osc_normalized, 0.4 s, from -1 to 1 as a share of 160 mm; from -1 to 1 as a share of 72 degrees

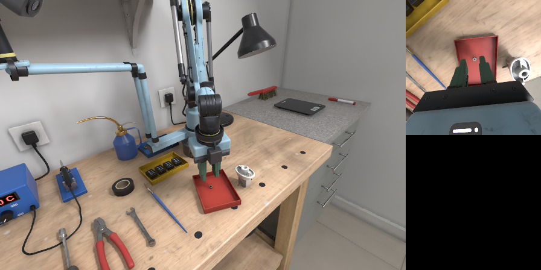R 189 -128 55, -15 5 -99, 34 94 0, 28. Camera 543 -415 416, -70 54 -46, 64 77 -7

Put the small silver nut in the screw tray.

[0.103, -0.181, 0.419, -0.019, -0.063, 0.000, -0.77]
